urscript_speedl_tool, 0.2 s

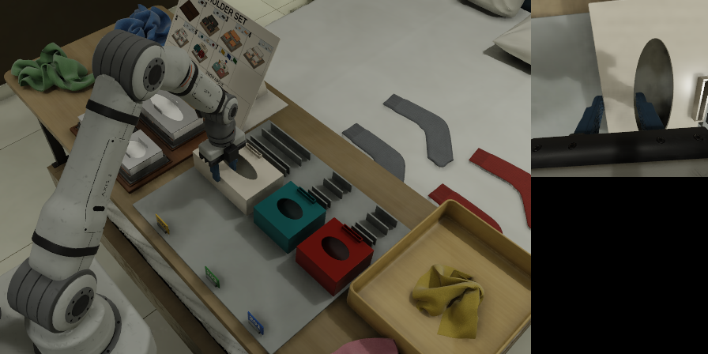R -103 1071 927, 0 100 0, 75 0 67, 44. Camera 1145, 0 76 65, 100 0 0

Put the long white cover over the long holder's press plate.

speedl(in_tool([0.000, 0.000, 0.000, 0.00, 0.00, 0.00]), a=5)
rq_move(188)
